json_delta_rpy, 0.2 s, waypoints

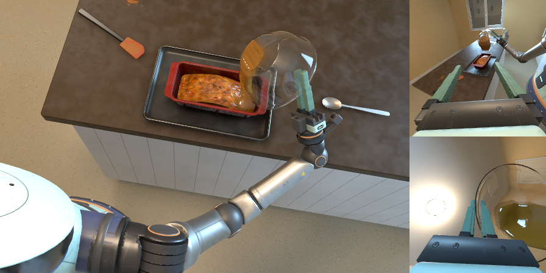R 503 -478 1189, 58 40 71, 49 52 -70, 10. L 348 201 1234, 44 -88 -16, -90 -44 -3, 80. Camera -8 -280 1995, 37 0 -93, 16 -99 6

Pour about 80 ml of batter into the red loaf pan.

{"right": {"position": {"x": -1.1, "y": -18.4, "z": -10.0}, "rotation": {"roll": 8.1, "pitch": -1.1, "yaw": -0.1}, "grip": 0.00}, "left": {"position": {"x": -0.7, "y": 0.5, "z": 0.2}}}
